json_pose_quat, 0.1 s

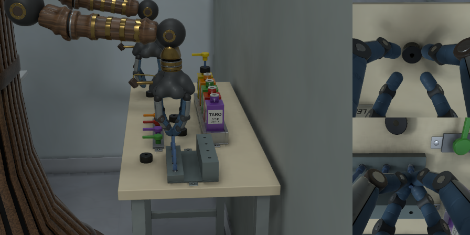R 501 -249 88, 0 0 -100, 71 71 0, 2, tips 0 -12 178, 11 0 179, 0 10 179, -11 0 179. L 431 359 61, 0 0 -100, -71 71 0, 49, tips 0 35 178, 35 1 179, 0 -34 179, -34 0 178. Base. Camera 458 -1734 656, 3 94 -34, 100 -4 -1
{"right": {"position": [0.501, -0.249, 0.088], "rotation": [0.001, 0.384, 0.923, -0.002], "gripper": 0.002, "thumb": [0.000, -0.012, 0.178], "index": [0.011, 0.000, 0.179], "middle": [0.000, 0.010, 0.179], "ring": [-0.011, 0.000, 0.179]}, "left": {"position": [0.431, 0.359, 0.061], "rotation": [0.001, 0.382, -0.924, -0.001], "gripper": 0.049, "thumb": [0.000, 0.035, 0.178], "index": [0.035, 0.001, 0.179], "middle": [0.000, -0.034, 0.179], "ring": [-0.034, 0.000, 0.178]}, "base": [0.000, 0.000, 0.000]}

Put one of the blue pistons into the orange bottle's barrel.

{"right": {"position": [0.502, -0.248, 0.110], "gripper": 0.000, "thumb": [0.000, -0.002, 0.172], "index": [-0.006, 0.000, 0.169], "middle": [0.000, -0.005, 0.170], "ring": [0.006, 0.000, 0.169]}, "left": {"thumb": [0.000, 0.034, 0.178], "index": [0.035, 0.001, 0.178], "middle": [0.000, -0.034, 0.178]}}
